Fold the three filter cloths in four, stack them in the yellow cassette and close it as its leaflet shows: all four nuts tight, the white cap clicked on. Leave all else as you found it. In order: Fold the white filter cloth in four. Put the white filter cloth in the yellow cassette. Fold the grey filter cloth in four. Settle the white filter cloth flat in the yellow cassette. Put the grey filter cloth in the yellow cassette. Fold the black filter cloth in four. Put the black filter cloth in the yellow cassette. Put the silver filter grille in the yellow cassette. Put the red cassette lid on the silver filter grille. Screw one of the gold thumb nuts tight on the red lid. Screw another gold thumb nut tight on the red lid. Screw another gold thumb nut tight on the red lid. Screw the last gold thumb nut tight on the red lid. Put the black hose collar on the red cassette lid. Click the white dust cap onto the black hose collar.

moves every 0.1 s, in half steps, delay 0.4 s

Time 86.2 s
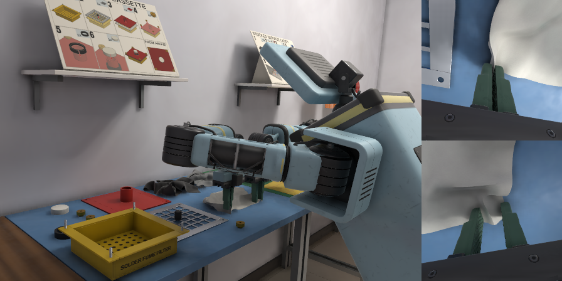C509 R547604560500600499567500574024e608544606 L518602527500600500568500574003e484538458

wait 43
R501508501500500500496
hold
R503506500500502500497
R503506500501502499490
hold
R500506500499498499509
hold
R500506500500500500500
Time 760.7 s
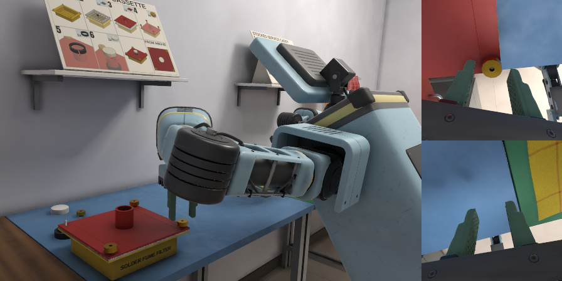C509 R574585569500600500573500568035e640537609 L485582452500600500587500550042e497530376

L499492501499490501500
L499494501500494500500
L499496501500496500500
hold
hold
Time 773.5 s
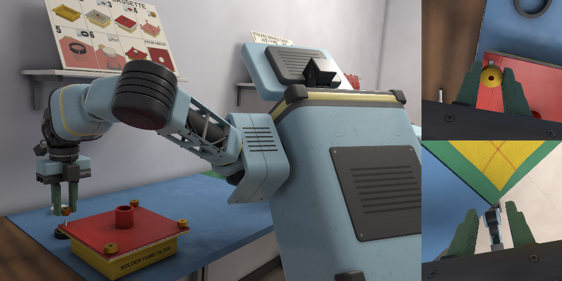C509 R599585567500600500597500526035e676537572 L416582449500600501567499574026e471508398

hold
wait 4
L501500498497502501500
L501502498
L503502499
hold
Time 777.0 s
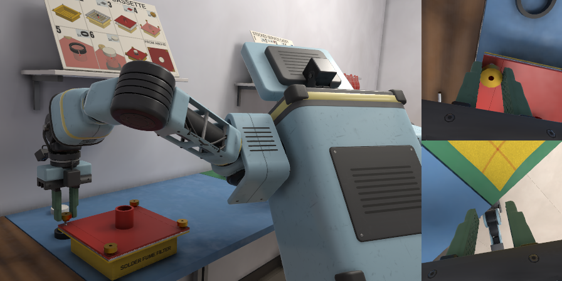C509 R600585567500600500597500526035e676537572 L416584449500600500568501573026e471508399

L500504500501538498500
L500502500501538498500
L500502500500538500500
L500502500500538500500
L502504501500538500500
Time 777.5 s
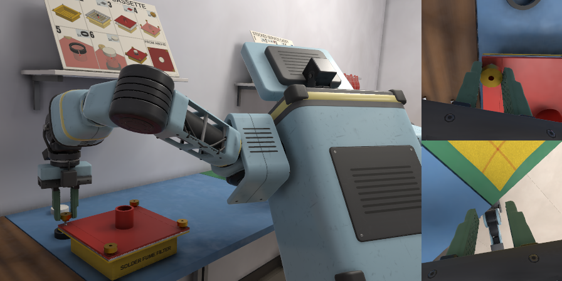C509 R599585567500600500597500526035e676537572 L416584449500600499586501551026e470510398

L500504500498538499500
L500502500498538499500
L500502500500536500500
L500504500500536500500
L503504499501538498500
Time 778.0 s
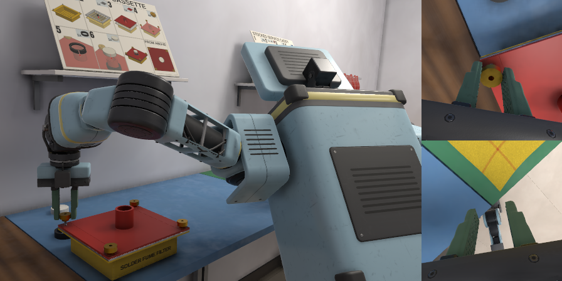C509 R600585567500600500597500526035e676537572 L416584449499600500598501519026e470513396

L503502499499538497500
L500502500498536499500
L500502500500522500500
hold
hold
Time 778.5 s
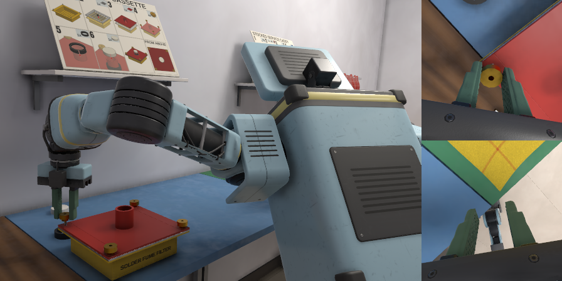C509 R600585567500600500597500526035e676537572 L416584449500600500599500484026e470515395

hold
hold
hold
L500504500
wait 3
L501504503
L502502501
L501504498
hold
L499502497
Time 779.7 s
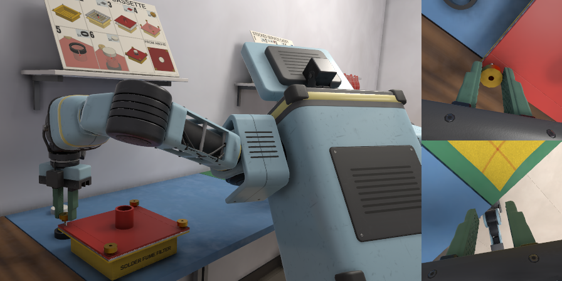C509 R600585567500600500597500526035e676537572 L416584449500600500596500471026e470515395

L497502497
L495504496
L496504499
L497504503
hold
L499502504
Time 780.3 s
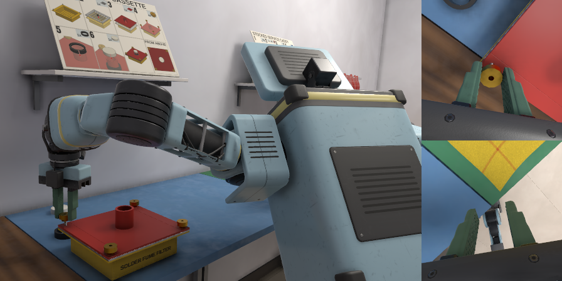C509 R600585567500600500597500526035e676537572 L416584449500600500596500471026e470515395

L500502504
L502504505
L504504501500500500500
L499500497
hold
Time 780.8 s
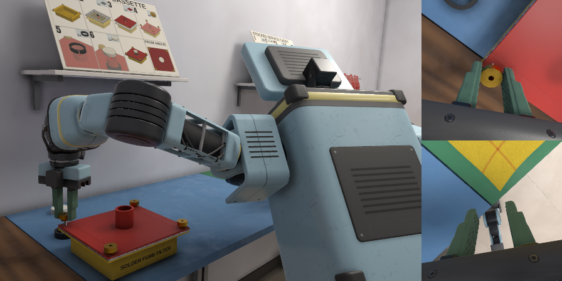C509 R600585567500600500597500526035e676537572 L416584450500600500596500471026e469515396

L498502499
L500504500
L500504500
L500504500
L500504500
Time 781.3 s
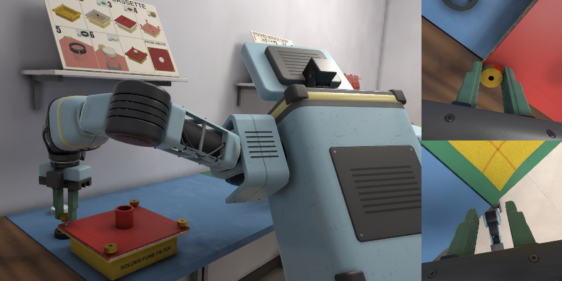C509 R600585567500600500597500526035e676537572 L416585450500600500596500471026e469515396

L500504500
L500504500
L500504500
L500506500501500498500
hold
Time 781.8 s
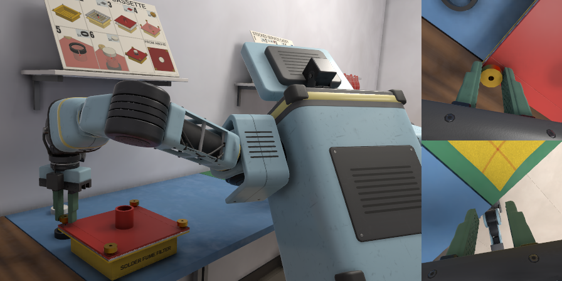C509 R599585567500600500597500526035e676537572 L416586450500600500596500471026e469516396

hold
hold
hold
hold
L500504500
L500500500500500500500
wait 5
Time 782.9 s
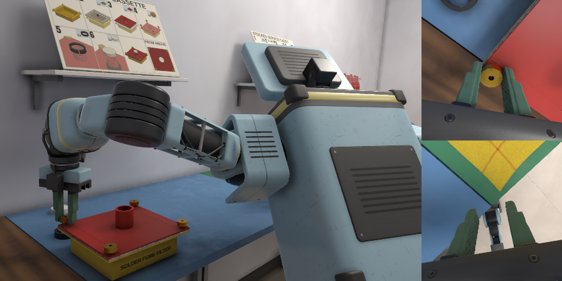C509 R600585567500600500597500526035e676537572 L416586450500600500596500471026e469516396

L500502500500512500500
L500502500500528500500
L500502500500536500500
L498502499500538500500
L498504499500538500500
L498502499500538500500
L497502501500538500500
L497502501500536500500
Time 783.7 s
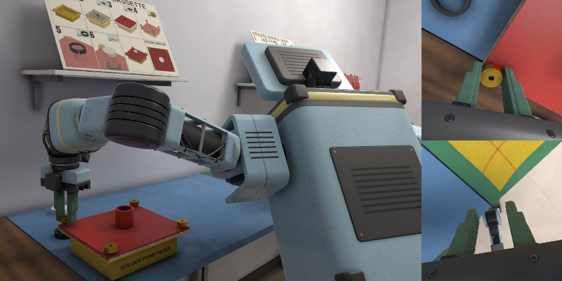C509 R600585567500600500597500526035e676537572 L416586450500600500588500453026e469517395

L497504501500524500500
L497504501500510500500
hold
hold
L497502501500500500506
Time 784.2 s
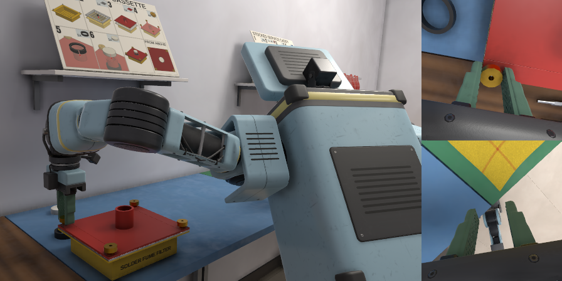C509 R600585567500600500597500526035e676537572 L416586450500600500568500426026e469518394

hold
hold
L497504501
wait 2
L497504501500504500500
L497504501500516500500
L497504501500528500500
L497504501500532500500
L497504501500530500500
L497504501500530500500
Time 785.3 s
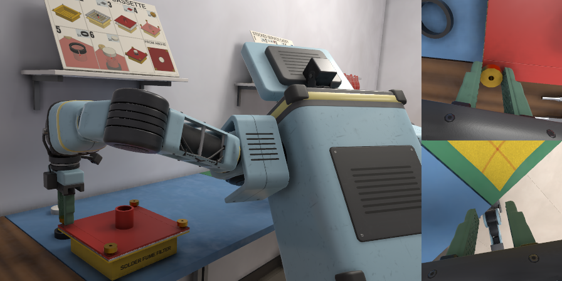C509 R600585567500600500597500526035e676537572 L416586450500600500564499423026e469519394

L497504501500532500500
L497504503500532500500
L497504501500532500500
L497504501502532501500
L497504501502530501500
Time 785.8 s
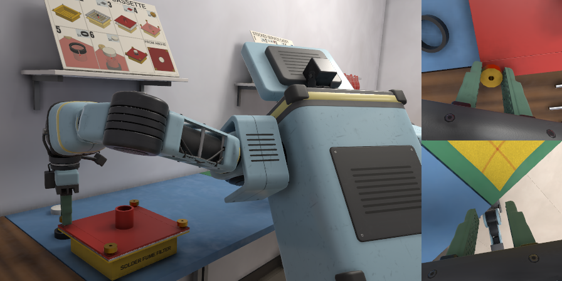C509 R600585567500600500597500526035e676537572 L416586450500600499540499408026e469520394

L497504501500530500500
L497504503500532500500
L497504503500532500500
L497504501502532501500
L497504501502532501500
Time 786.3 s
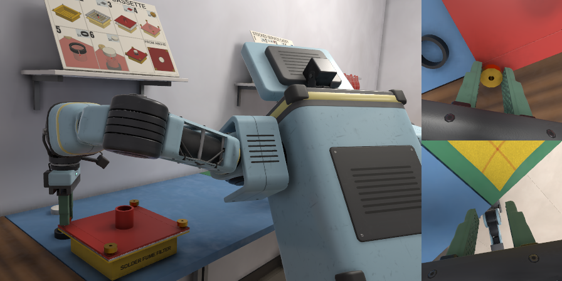C509 R600585567500600500597500526035e676537572 L416586449500600499512499401026e469521394

L497504501500532500500
L497504501500530500500
L497504501500526500500
hold
hold
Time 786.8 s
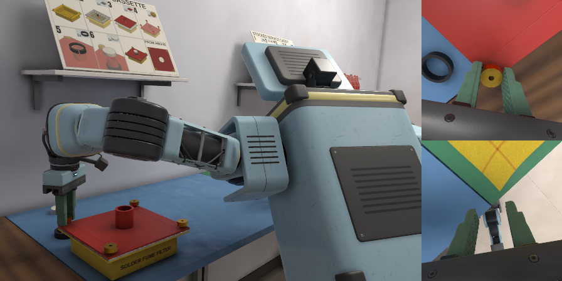C509 R600585567500600500597500526035e676537572 L416586449500600500482500402026e469522393

L500500500500500500515
hold
hold
L500500500
hold
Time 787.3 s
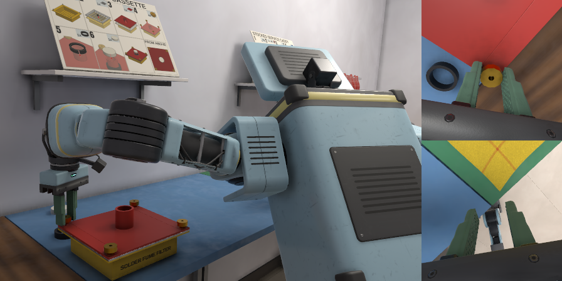C509 R600585567500600500597500526035e676537572 L416586449500600499468500405027e469523393

hold
L498500499500484500500
L497500501500446500500
L499500502500414500500
L500500500500400500500
L498500499500400500500
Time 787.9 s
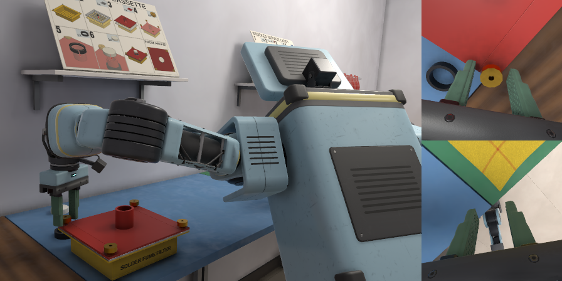C509 R599585567500600500597500526035e676537572 L416586449500600499472500404041e469522393

L498498499500400500500
L500498500499398502500
L500500500499400502500
L500500500500400500500
L500500500500398500500
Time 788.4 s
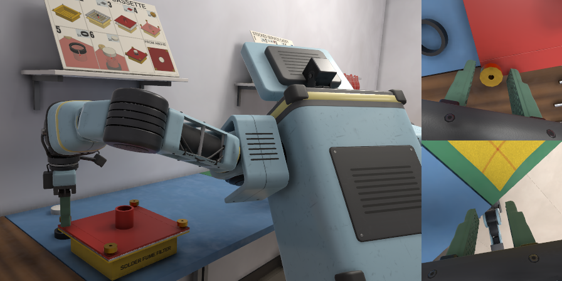C509 R599585567500600500597500526035e676537572 L416586449501600500555499417041e469517395

L499500502500398500500
L499500502502400501500
L500498500502400501500
L500498500500398500500
L498500499500398500500
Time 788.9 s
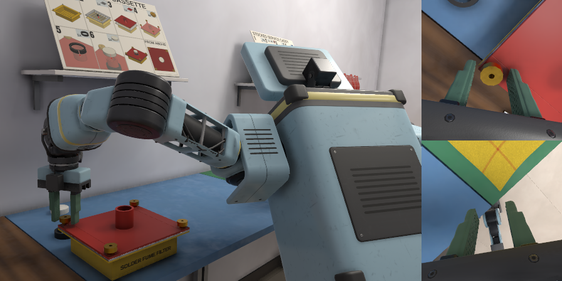C509 R599585567500600500597500526035e676537572 L416586449501600500600499496041e470510398

L500500500500400500500
L500500500499400502500
L499500502499422502500
L499500502502462501500
L500500500
